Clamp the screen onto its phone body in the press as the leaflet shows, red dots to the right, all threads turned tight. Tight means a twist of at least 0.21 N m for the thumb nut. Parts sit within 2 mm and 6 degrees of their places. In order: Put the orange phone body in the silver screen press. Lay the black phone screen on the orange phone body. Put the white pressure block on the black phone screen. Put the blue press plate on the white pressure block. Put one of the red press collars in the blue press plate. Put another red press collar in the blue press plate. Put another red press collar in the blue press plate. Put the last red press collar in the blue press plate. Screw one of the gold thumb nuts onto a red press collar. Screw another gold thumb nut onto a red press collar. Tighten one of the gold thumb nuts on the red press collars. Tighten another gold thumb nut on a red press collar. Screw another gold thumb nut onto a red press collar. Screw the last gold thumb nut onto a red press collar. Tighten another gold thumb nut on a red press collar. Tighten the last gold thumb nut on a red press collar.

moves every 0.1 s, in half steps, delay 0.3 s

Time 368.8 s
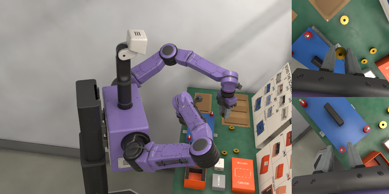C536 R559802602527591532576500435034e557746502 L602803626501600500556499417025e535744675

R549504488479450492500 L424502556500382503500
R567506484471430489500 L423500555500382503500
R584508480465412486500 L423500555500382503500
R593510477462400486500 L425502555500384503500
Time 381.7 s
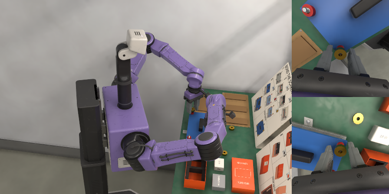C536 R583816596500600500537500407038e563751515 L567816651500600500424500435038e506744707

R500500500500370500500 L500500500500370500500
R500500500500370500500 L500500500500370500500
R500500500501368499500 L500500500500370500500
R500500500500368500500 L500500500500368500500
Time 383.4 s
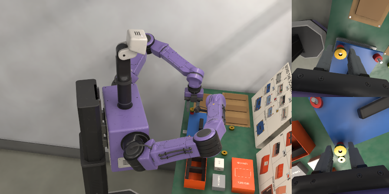C536 R583816596500600500541500591038e562747516 L567816651500600500599500490038e506746708

hold
hold
hold
hold
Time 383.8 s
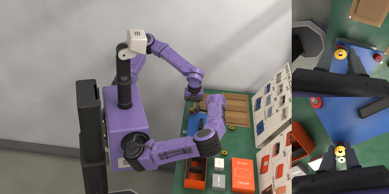C536 R583816596500600500542500591025e562747516 L567816651500600500599500489030e506746708

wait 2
R500498500500534500500 L500500500500536500500
R500498500500572500500 L500500500500574500500
R500498500500606500500 L500500500500606500500
R500498500500622500500 L500500500500620500500
R500498500500628500500 L500500500500628500500
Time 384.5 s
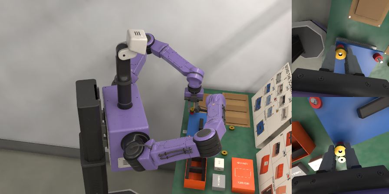C536 R583816596500600500546500589025e562747516 L567816651500600500599500484025e506746708

R500498500500630500500 L500500500500630500500
R500498500500630500500 L500500500500632500500
R500498500500632500500 L500500500500632500500
R500498500500632500500 L500500500500632500500
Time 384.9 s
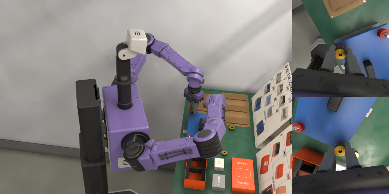C536 R583816596500600500592500538025e562748515 L567816651500600500565500424025e506745707

R500498500500632500500 L500500500500630500500
R500498500500630500500 L500500500500630500500
R500498500500630500500 L500500500500632500500
R500498500500632500500 L499500499500632500500
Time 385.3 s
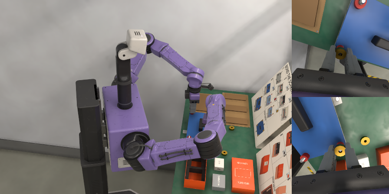C536 R583816596500600500591500459025e562749515 L567816651500600500489500401025e506745707

R500498500500632500500 L499500499500632500500
R500498500501632501500e506516497 L499500499499630499500
R500498500501630501500 L499500499499630499500
R500498500501630501500 L499500499500632500500
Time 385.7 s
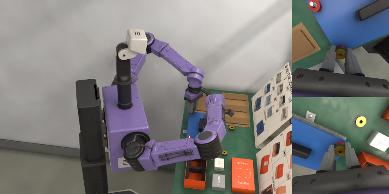C536 R583816596500600500533500406025e563750515 L567816651500600500420500440025e506744707

R500498500500630500500 L499500499500632500500
R500498500500632500500 L499500499500632500500
R500498500500632500500 L499500499500632500500
R500498500500632500500 L499500499500632500500
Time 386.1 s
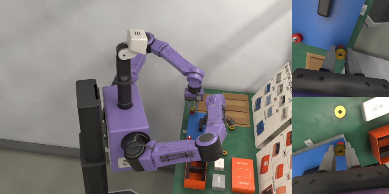C536 R583816596500600500454500411025e564752515 L567816651500600500401500516025e506744707

R500498500500630500500 L499500499500630500500
R500498500500622500500 L499500499500622500500
R500498500500606500500 L499500499500606500500
R500498500500570500500 L499500499500570500500
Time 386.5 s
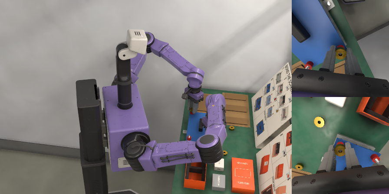C536 R583816596500600500404500473025e564754514 L567816651500600500445500583025e506743707

R500498500500534500500
L499500499500510500500
hold
hold
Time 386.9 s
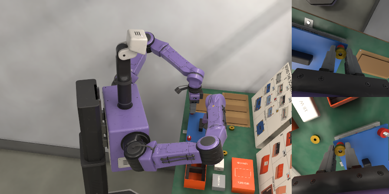C536 R583816596500600500407500537025e565756514 L567816651500600500507500600025e506743706

R500498500500500500513 L499500499500498500513
hold
hold
hold
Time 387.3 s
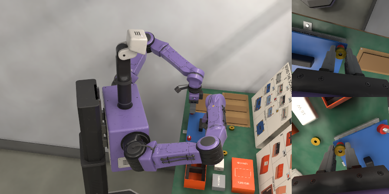C536 R583816596500600500409500541025e565756514 L567816651500600500512500599025e506743706

R499502499501494501500 L500500500500494500500
R499502499500464500500 L500500500500464500500
R499500499500428500500 L500500500500430500500
R500500500500396500500 L500500500500398500500
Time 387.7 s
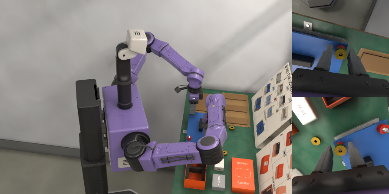C536 R583816596500600500409500541038e565756514 L567816651500600500511500599038e506743706

R500500500500380500500 L500500500500380500500
R500500500500372500500 L500500500500372500500
R500498500500370500500 L500498500500370500500
R500500500500370500500 L500498500500368500500
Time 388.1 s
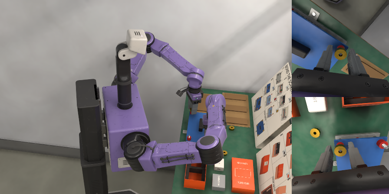C536 R583816596500600500400500497038e564755514 L567816651500600500467500594038e506743706

R500500500501370499500 L500500500500368500500
R500500500501370499500 L500500500500368500500
R500498500500368500500 L500500500500370500500
R500498500500368500500 L500500500501370499500
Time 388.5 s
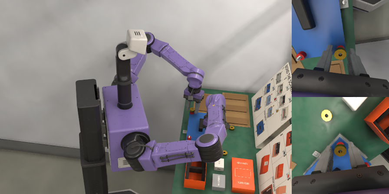C536 R583816596500600500433500426038e564753515 L567816651500600500409500541038e506744707

R500500500500368500500 L500500500501370499500
R500500500500370500500 L500500500500370500500
R500500500501370499500 L500498500500368500500
R500500500501370499500 L500500500500368500500
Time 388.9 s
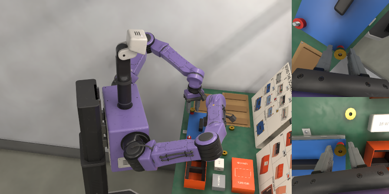C536 R583816596500600500508500400038e563751515 L567816651500600500408500462038e506744707

R500500500500370500500 L500500500500368500500
R500500500500368500500 L500500500500370500500
R500498500500368500500 L500500500500370500500
R500500500500368500500 L500500500500370500500
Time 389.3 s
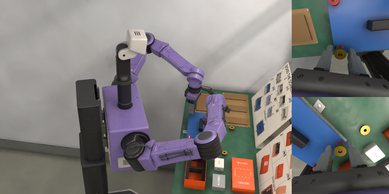C536 R583816596500600500578500437038e563750515 L567816651500600500465500407038e506744707

R499500499500370500500 L499500499500370500500
R499500499500370500500 L499500499500368500500
R500498500501372499500 L500500500500370500500
R500498500501378499500 L500500500500378500500
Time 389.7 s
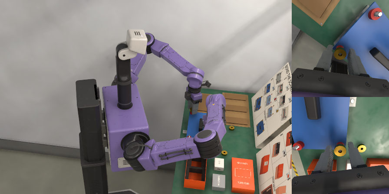C536 R583816596500600500599500514038e562749515 L567816651500600500543500410038e506745707

R500500500500394500500 L499500501500394500500
R500500500500430500500 L499500501500430500500
R500500500500466500500 L500500500500466500500
hold
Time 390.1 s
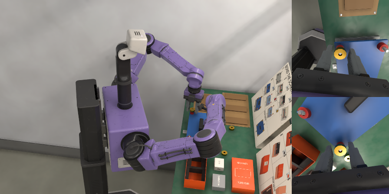C536 R583816596500600501561499579038e562748515 L567816651500600500594500467038e506746708

hold
hold
R500500500500500500462 L500498500500500500462
hold
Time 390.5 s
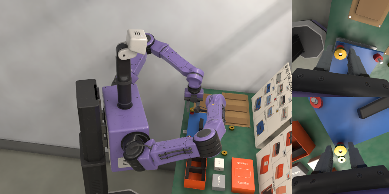C536 R583816596500600501541500591038e562747515 L567816651500600500599500489038e506746708

hold
hold
hold
hold
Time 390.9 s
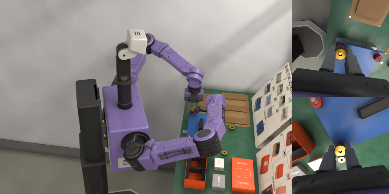C536 R583816596500600501541499591025e562747515 L567816651500600500599500489025e506746708

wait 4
R500500500500536500500 L500496500500536500500
R500500500500574500500 L500496500500574500500
R500500500500608500500 L500496500500608500500
R500500500499620501500 L500496500500622500500
R500500500499628501500 L500496500500628500500
R500500500500630500500 L500496500500630500500
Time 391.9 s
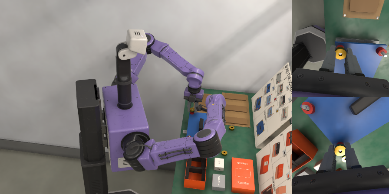C536 R583816596500600501564500577025e562748515 L567816651500600500593500462025e506746708

R500500500500632500500 L500496500500630500500
R500500500500630500500 L500496500501630499500
R500500500500630500500 L500496500501632499500
R500500500500630500500 L501496499500632500500
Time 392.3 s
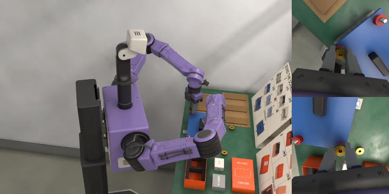C536 R583816596500600500600500508025e562748515 L567816651500600500538500408025e506745707

R500500500500632500500 L501496499500632500500
R500500500500632500500 L501496499500630500500
R500500500501632501500 L501496499499632499500
R500500500501630501500 L500496497499632499500
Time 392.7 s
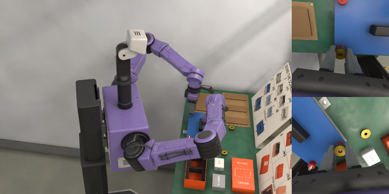C536 R583816596500600500575500434025e562749515 L567816651500600500459500409025e506745707

R500500500500630500500 L500496497499632499500
R500500500500630500500 L500496497500630500500
R500500500500632500500e506516497 L500496497500630500500
R500500500500632500500 L499496499500632500500
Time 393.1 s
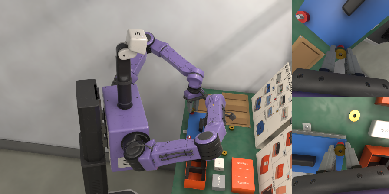C536 R583816596500600500503500400025e563750515 L567816651500600500406500467025e506744707

R500500500500632500500 L499496499500632500500
R500500500500632500500 L499496499500632500500
R500500500500630500500 L499496499500632500500
R501500499500630500500 L499496499500630500500
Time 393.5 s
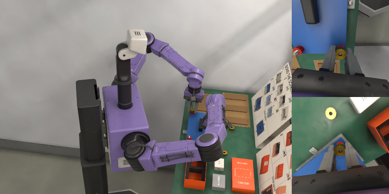C536 R583816596500600500429500429025e564752515 L567817651500600500411500546025e506744707

R501500499500622500500 L499496499500622500500
R500500500500608500500 L499496499500606500500
R500500500500570500500 L499496499500570500500
R500500500500534500500 L499496499500534500500
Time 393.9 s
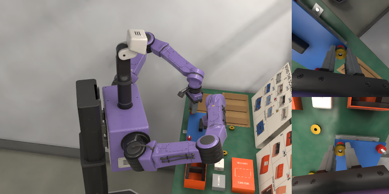C536 R583816596500600500400500502025e564754514 L567817651500600500472500596025e506743706

hold
hold
hold
R500500500500500500513 L499496499500500500513
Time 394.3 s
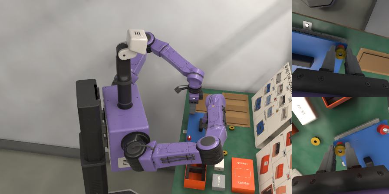C536 R583816596500600500409500541025e565756514 L567817651500600500512500599025e506743706

hold
R499500499
hold
R499500499500480500500 L500502500500480500500
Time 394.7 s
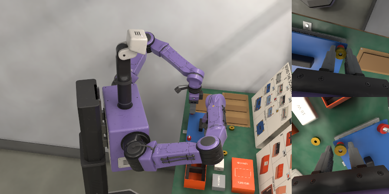C536 R583816596500600500409500542038e565756514 L567816651500600500512500599038e506743706

R500500500500446500500 L500502500500446500500
R500500500500410500500 L500500500500410500500
R500500500500386500500 L500498500500386500500
R500500500500374500500 L500500500500376500500
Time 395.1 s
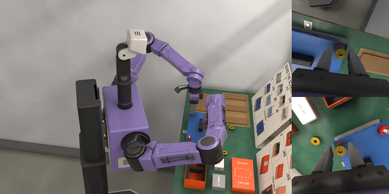C536 R583816596500600500407500536038e565756514 L567816651500600500506500600038e506743706

R500498500500370500500 L500500500499372499500
R500500500500370500500 L500500500499370499500
R500500500500370500500 L500500500500368500500
R500500500500368500500 L500500500499368501500
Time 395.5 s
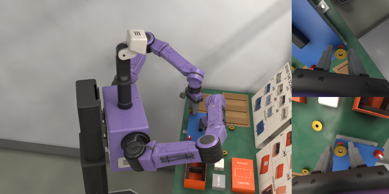C536 R583816596500600500405500468038e564754514 L567816651500600500441500581038e506743706

R500498500500368500500 L500500500500368500500
R500498500500370500500 L500498500500370500500
R500500500501370499500 L499500501500370500500
R500500500500370500500 L500500500500370500500
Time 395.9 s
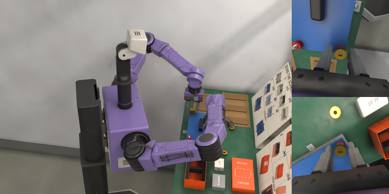C536 R583817596500600500459500409038e564752515 L567816651500600500401500512038e506744707

R499500499500368500500 L500500500500368500500
R500498500500368500500 L500498500500368500500
R500500500500368500500 L500500500500370500500
R500500500500370500500 L499500499500370500500
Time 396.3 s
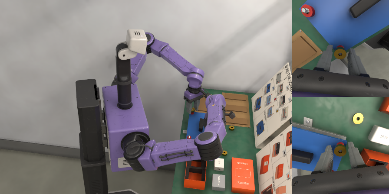C536 R583816596500600500537500407038e563751515 L567816651500600500423500436038e506744707

R500500500500370500500 L500500500500370500500
R500500500500370500500 L500500500500368500500
R500500500500370500500 L500500500500368500500
R500500500500368500500 L499500499500370500500
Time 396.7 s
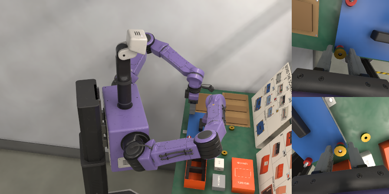C536 R583816596500600500593500464038e563749515 L567816651500600500493500400038e506745707

R500498500500368500500 L500500500500370500500
R500498500500374500500 L500500500500374500500
R500500500500384500500 L500500500500382500500
R500500500500410500500 L500500500500410500500
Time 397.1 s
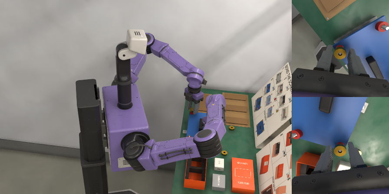C536 R583817596500600500590500543038e562748516 L567816651500600500568500427038e506745707

R499500499500448500500 L500500500500450500500
hold
L500498500500496500500
hold
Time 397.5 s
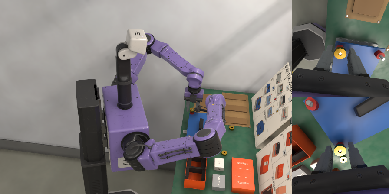C536 R583816596500600500545500589038e562747516 L567816651501600500599499484038e506746708

R500500500500502500462 L500498500500500500462
L499500499
hold
R500500500
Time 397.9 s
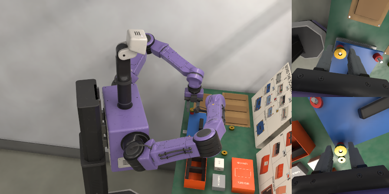C536 R583816596500600500541500591033e562747516 L567816651501600500599499488038e506746708

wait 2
R500500500500536500500 L500502500500534500500
R500500500500572500500 L500502500500570500500
R500500500500606500500 L500502500500602500500
R500500500500620500500 L500502500500616500500
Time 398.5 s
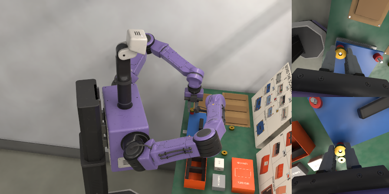C536 R583816596500600500542500591025e562747516 L567816651500600500599500487025e506746708

R500500500501628501500 L500502500500622500500
R500500500501630501500 L500502500500624500500
R500500500500630500500 L500502500500624500500
R500500500500630500500 L500502500500626500500
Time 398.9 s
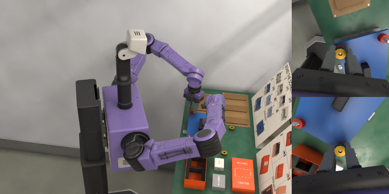C536 R583816596500600500588500547025e562748516 L567816651500600500574500432025e506745708

R500500500500630500500 L500502500500626500500
R500500500500630500500 L500502500500626500500
R500500500500630500500 L500502500500624500500
R500500500500630500500 L500502500500624500500
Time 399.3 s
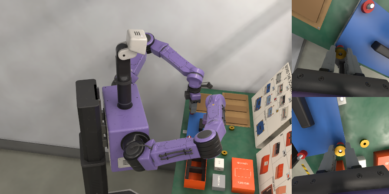C536 R583816596500600500595500469025e562749515 L567816651500600500505500400025e506745707

R500500500500632500500 L500502500500624500500
R500500500501632501500 L499502499500626500500
R500500500501630501500 L499502499499626499500
R500500500501630501500 L499502499499626499500
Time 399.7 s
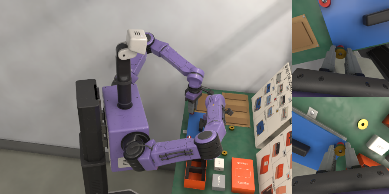C536 R583817596500600500543500410025e563750515 L567816651500600500434500425025e506744707

R500500500500630500500e504514496 L499502499499624499500
R500500500500632500500 L499502499500624500500
R500500500500630500500 L499502499500624500500
R500500500500630500500 L499502499500624500500
